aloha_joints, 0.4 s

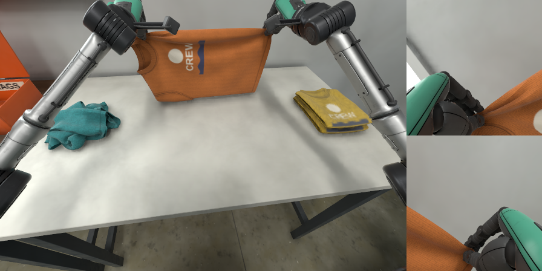R joints 65 38 -30 90 24 -45 29, 754 -245 254, 69 6 -72, 72 4 70, 0, tips 17 37 125, 22 51 126, 8 50 126, -12 47 122, -28 49 109. L joints 69 25 -42 96 -1 -66 49, 727 126 253, 69 4 -72, -72 -6 -69, 0, tips 15 -38 125, 21 -53 126, 3 -52 126, -12 -48 122, -27 -49 109. Torso joints 180. Base. Head -4 36. Camera 176 -6 422, 67 -6 -74, -7 -100 1
[1.211, 0.443, -0.733, 1.682, -0.016, -1.143, 0.861, 0.00, 0.015, -0.038, 0.125, 0.021, -0.053, 0.126, 0.003, -0.052, 0.126, -0.012, -0.048, 0.122, -0.027, -0.049, 0.109, 1.131, 0.660, -0.521, 1.577, 0.411, -0.793, 0.508, 0.00, 0.017, 0.037, 0.125, 0.022, 0.051, 0.126, 0.008, 0.050, 0.126, -0.012, 0.047, 0.122, -0.028, 0.049, 0.109, 0.180, 0.000, 0.000, 0.000, -0.068, 0.630]

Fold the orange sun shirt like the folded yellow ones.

[1.109, 0.498, -0.739, 1.831, -0.054, -1.199, 0.905, 0.00, 0.020, -0.076, 0.103, 0.019, -0.029, 0.115, 0.005, -0.041, 0.120, -0.012, -0.048, 0.122, -0.027, -0.050, 0.109, 0.987, 0.734, -0.475, 1.737, 0.374, -0.812, 0.576, 0.00, 0.020, 0.075, 0.104, 0.018, 0.027, 0.114, 0.005, 0.039, 0.119, -0.012, 0.047, 0.122, -0.028, 0.049, 0.109, 0.180, 0.000, 0.000, 0.000, -0.069, 0.631]
